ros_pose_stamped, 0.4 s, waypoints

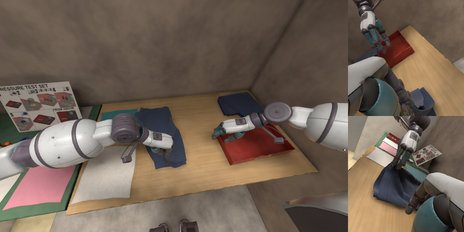R 428 -282 152, 4 21 -98, 24 95 21, 30, tips 21 23 153, 22 93 155, 9 54 93. L 396 8 133, 1 -5 -100, -6 100 -5, 0, tips 21 -46 154, 31 -64 155, 6 -61 154. Base. Camera 157 -9 696, 64 -7 -77, -12 -99 0
right_pose: {position: {x: 0.4276, y: -0.2824, z: 0.1521}, orientation: {x: 0.122, y: 0.987, z: 0.106, w: 0.009}}
right_gripper: {position: 0.0301}
right_thumb: {thumb_x: 0.0211, thumb_y: 0.0230, thumb_z: 0.1534}
right_index: {index_x: 0.0217, index_y: 0.0927, index_z: 0.1550}
right_middle: {middle_x: 0.0089, middle_y: 0.0543, middle_z: 0.0932}
left_pose: {position: {x: 0.3964, y: 0.0082, z: 0.1326}, orientation: {x: -0.032, y: 0.999, z: -0.025, w: 0.003}}
left_gripper: {position: 0.0000}
left_thumb: {thumb_x: 0.0207, thumb_y: -0.0464, thumb_z: 0.1539}
left_index: {index_x: 0.0312, index_y: -0.0637, index_z: 0.1553}
left_middle: {middle_x: 0.0061, middle_y: -0.0608, middle_z: 0.1541}
base: {forward: 0.0000, left: 0.0000, turn_left: 0.000}

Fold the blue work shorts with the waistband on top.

right_pose: {position: {x: 0.4273, y: -0.2819, z: 0.1518}, orientation: {x: 0.122, y: 0.987, z: 0.106, w: 0.009}}
right_gripper: {position: 0.0296}
right_thumb: {thumb_x: 0.0210, thumb_y: 0.0234, thumb_z: 0.1530}
right_index: {index_x: 0.0214, index_y: 0.0931, index_z: 0.1553}
right_middle: {middle_x: 0.0089, middle_y: 0.0543, middle_z: 0.0933}
left_pose: {position: {x: 0.4005, y: -0.0427, z: 0.1626}, orientation: {x: -0.032, y: 0.999, z: -0.025, w: 0.003}}
left_thumb: {thumb_x: 0.0249, thumb_y: -0.0802, thumb_z: 0.1394}
left_index: {index_x: 0.0281, index_y: -0.0403, index_z: 0.1444}
left_middle: {middle_x: 0.0068, middle_y: -0.0517, middle_z: 0.1493}
base: {forward: 0.0001, left: 0.0000, turn_left: 0.000}
